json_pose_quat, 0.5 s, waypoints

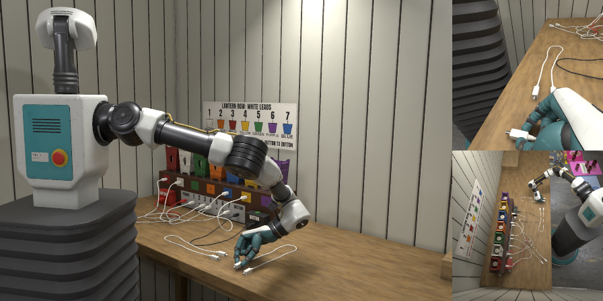R 140 -473 21, -55 34 -77, 53 85 0, 1, tips 16 35 123, 16 58 124, 7 44 65, -10 41 58, -21 41 53. Base. Camera -998 -679 530, 97 21 -14, 22 -98 0
{"arm": {"position": [0.140, -0.473, 0.021], "rotation": [0.330, -0.258, -0.903, -0.092], "gripper": 0.001, "thumb": [0.016, 0.035, 0.123], "index": [0.016, 0.058, 0.124], "middle": [0.007, 0.044, 0.065], "ring": [-0.010, 0.041, 0.058], "little": [-0.021, 0.041, 0.053]}, "base": [0.000, 0.000, 0.000]}

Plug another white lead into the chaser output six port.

{"arm": {"position": [0.220, -0.468, 0.053], "rotation": [0.382, -0.433, -0.816, -0.018], "gripper": 0.000, "thumb": [0.017, 0.043, 0.121], "index": [0.017, 0.051, 0.122], "middle": [0.007, 0.045, 0.063], "ring": [-0.010, 0.042, 0.056], "little": [-0.022, 0.042, 0.051]}}
